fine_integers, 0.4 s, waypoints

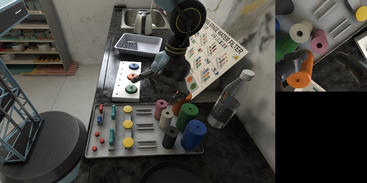R 768 -237 128, -2 2 -100, -69 72 3, 53, tips 0 -39 176, 30 125 157, 0 37 178, -30 125 157. Base. Camera 618 -618 516, 9 72 -69, 99 -10 3
76846,-23736,12773,11607,-29078,-415,5336,0,-3944,17613,3034,12479,15667,0,3723,17785,-3034,12476,15670,0,0,0

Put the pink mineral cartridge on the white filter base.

76271,-24528,12257,18403,-25250,-362,5332,0,-3897,17606,3034,12530,15676,0,3653,17777,-3034,12528,15678,28,-1,0
